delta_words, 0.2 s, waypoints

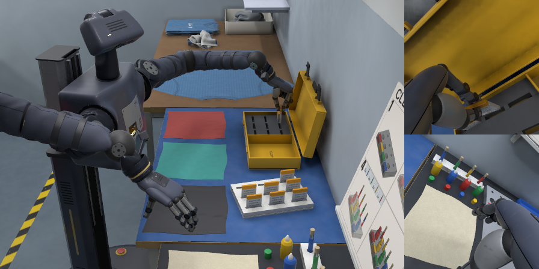R -88 735 924, 0 100 0, 97 0 -25, 96, tips 15 -12 123, 21 106 124, 4 106 125, -13 107 122, -28 104 102. L 306 831 1730, 0 100 0, -100 0 -1, 2, tips 14 -36 125, 23 -51 126, 6 -55 125, -10 -43 55, -22 -42 51. Base. Camera 946, -1 48 88, 100 1 0

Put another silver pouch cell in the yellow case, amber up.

R right 0 L down 15 tipaway 0 close 2t505483495i499505497m500505498r500500500l501500500 B500500500
